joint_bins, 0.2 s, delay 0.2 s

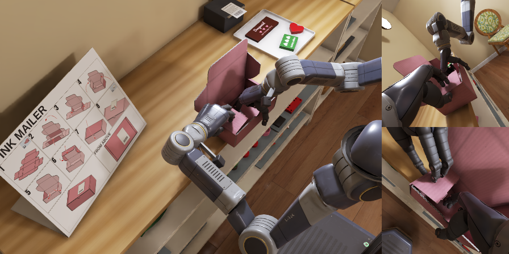R joints 12 42 -62 100 22 -99 49, 437 7 825, -21 0 -98, 96 16 -21, 64, tips 15 8 124, 24 87 125, 6 87 125, -10 41 66, -21 39 60. L joints 48 38 -50 79 100 -88 -80, 473 115 873, 9 -57 -82, 3 82 -57, 23, tips 16 -29 124, 23 -68 125, 6 -67 124, -10 -40 64, -21 -39 58. Torso joints 515. Base. Camera 82 767 1816, 38 -48 -79, -77 -63 1

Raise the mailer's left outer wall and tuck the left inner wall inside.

128 128 128 128 128 128 128 163 128 128 128 128 128 128 128 127 128 128 128 128 128 128 128 125 137 119 137 111 131 145 39 128 127 128 128 129 127 128 129 128 128 128 128 128 127 127 128 128 128 128
